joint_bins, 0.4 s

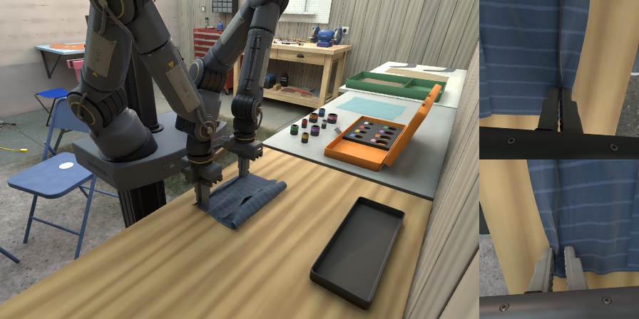R joints -15 45 6 129 -61 26 -11, 316 -89 813, -1 1 -100, 100 0 -1, 13. L joints -15 44 4 129 -59 25 -14, 315 96 813, -1 0 -100, -100 1 1, 2. Torso joints 520. Base. Camera 801 -538 1293, -55 69 -47, 78 63 2

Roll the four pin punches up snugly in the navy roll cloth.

130 126 131 127 132 131 124 16 130 126 130 128 130 130 125 12 128 128 128 128
